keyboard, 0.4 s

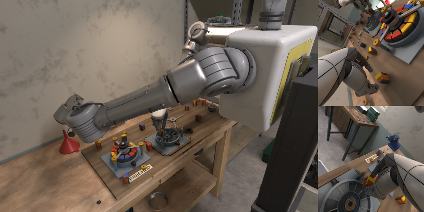R -11 590 830, 0 100 0, -47 0 -88, 10, tips 16 33 134, 17 70 135, 7 48 68, -11 47 60. L -369 617 823, -14 95 27, -89 0 -46, 22, tips 14 -24 134, 17 -77 135, 7 -47 80, -11 -43 71. Base. Camera 709, -2 47 88, 100 4 0

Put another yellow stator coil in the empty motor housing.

R> d2 f20 q1 x10 L> d1 f34 w1 q2
